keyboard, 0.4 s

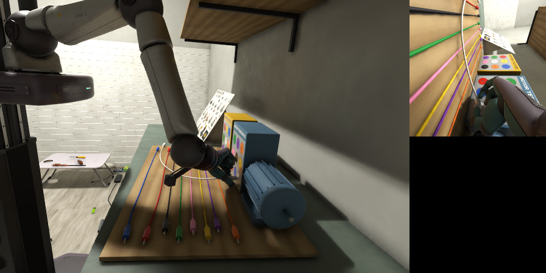R 102 293 598, 72 68 15, -7 -14 99, 9, tips 17 30 106, 17 65 108, 6 44 68, -10 42 59, -22 41 54. Base. Camera 1154, 2 26 97, 100 -6 0

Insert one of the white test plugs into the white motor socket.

> a7 x1 index 0 -2 0 middle 0 0 5 ring 0 -1 4 little -1 0 1
